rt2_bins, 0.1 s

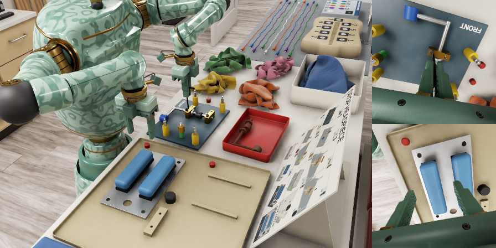R 372 -223 141, 0 1 -100, 100 0 0, 64. L 378 69 115, -1 1 -100, 4 100 1, 4. Base. Camera 881 -894 737, -39 72 -57, 90 44 -6

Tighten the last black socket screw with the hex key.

0 128 128 128 128 128 128 107 129 127 128 128 128 173 255 128 128 128
